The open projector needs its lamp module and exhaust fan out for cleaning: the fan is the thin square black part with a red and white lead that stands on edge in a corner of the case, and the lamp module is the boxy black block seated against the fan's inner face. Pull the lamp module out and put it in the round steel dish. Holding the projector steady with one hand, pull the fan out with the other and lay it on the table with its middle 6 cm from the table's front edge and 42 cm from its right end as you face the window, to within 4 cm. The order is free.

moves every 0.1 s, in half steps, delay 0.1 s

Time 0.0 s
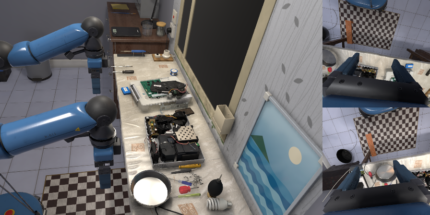C538 R477658366500600500479500598094e402609340 L452645458500600500480500598094e378611441

hold
R506492508500500498500 L510492500
R515482519500500496500 L526480503500500496500
R527466535502500492500 L548464504500500494500
R540450550503500486500 L570450507502500492500
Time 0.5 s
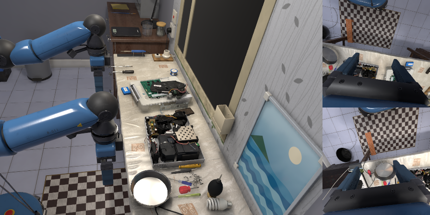C538 R479655369502600500479500598094e403608341 L456642459502600500479500598094e380609441

R550442560503500484500 L582440507502500490500
R552438562505500484500 L586438507502500490500
R550436562505500484500 L586438507502500490500
R550436562503500484500 L584436507502500490500
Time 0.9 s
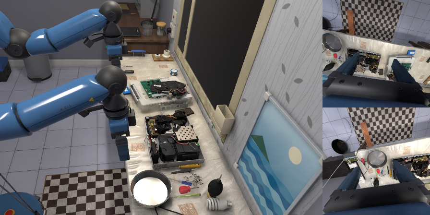C538 R490642382514599503480500598094e409603347 L474629460508600502480500598094e394600443

R550436564503500484500 L584436507502500488500
R550438562505500482500 L584436507502500488500
R550438562505500482500 L586436507502500490500
R550436562505500484500 L586436507502500490500
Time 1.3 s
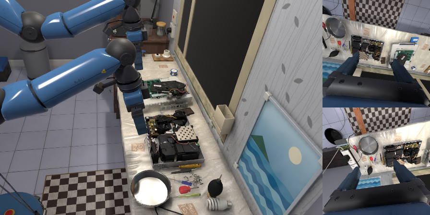C538 R501629396526596505480500598094e417594355 L493615462516599504479500598094e408585445

R552436564505500484500 L584438507502500488500
R550436562503500484500 L582438507502500488500
R550436562503500482500 L570446507500500490500
R550436562505500482500 L550460504500500492500
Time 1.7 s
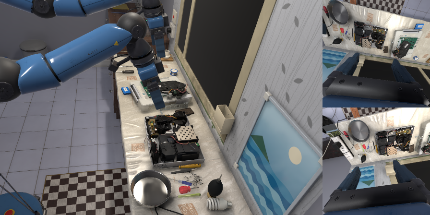C538 R513614410538592507480500598094e424582364 L512602463523597505479500598094e420564446

R548436562505500484500 L528478503
R546436560505500484500 L512490500
R538446551503500486500 L502498500
R529462537502500490500
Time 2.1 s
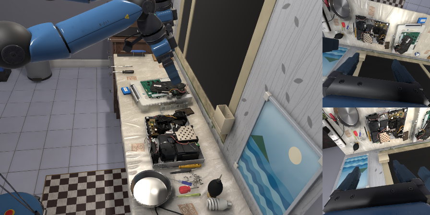C538 R523601423548587510480500598094e429565372 L517597464525597505479500598094e424551447

R517478519502500494500
R506492506
R500498500500498498500
hold
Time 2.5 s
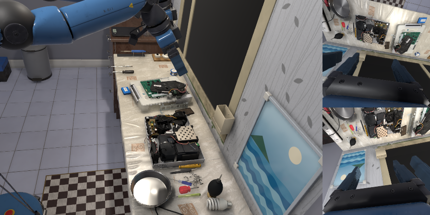C538 R526597427552585511480500598094e431556375 L517598464525597505479500598094e424551447

hold
hold
R498502500 L500502500
R500506500e500506500 L500506500e500508500
R500514500e500514500 L500512500e500518500
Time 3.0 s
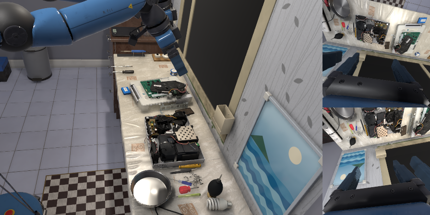C538 R526597427552585511479500598094e431557375 L517598464525597505479500598094e424551447

R500522500e500522500 L498520500e500524500
R500526500e500528500 L500526500e500528500
R500534500e500534500 L500534500e500534500
R498540500e500540500 L500540500e500540500
